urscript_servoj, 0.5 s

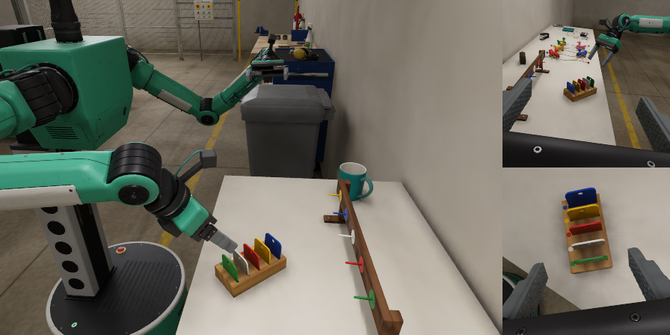R joints 106 88 -107 104 -72 55 -30, 562 -492 157, 46 39 -80, 64 -77 -1, 85. L joints 49 21 -16 93 -71 77 -48, 632 83 323, -1 -100 -7, -100 1 -6, 110. Torso joints 624. Camera 665 -963 550, -7 88 -47, 100 8 0
servoj([1.8435, 1.5435, -1.8703, 1.8113, -1.2577, 0.9665, -0.5320]) # right
rq_move(57) # right
servoj([0.8483, 0.3669, -0.2853, 1.6161, -1.2468, 1.3443, -0.8376]) # left
rq_move(0) # left
set_torso([0.624])

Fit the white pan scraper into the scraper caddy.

halt
